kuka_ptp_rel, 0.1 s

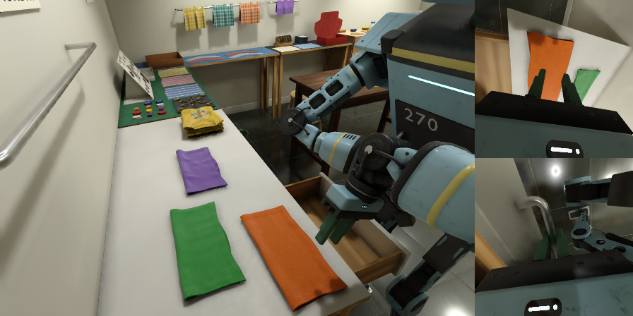R joints 75 20 -119 128 32 -88 30, 172 -73 690, 6 0 -100, -100 0 -6, 12. L joints 109 29 -97 121 56 -87 5, 464 83 902, 43 1 -91, 91 0 43, 33. Torso joints 426. Base. Camera 739 343 1349, -25 -79 -56, -94 33 -5

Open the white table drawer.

R: PTP_REL {A1 -0.04, A2 0.01, A3 -0.03, A4 0.04, A5 -0.05, A6 -0.04, A7 0.04}
R: GRIP(9.2)
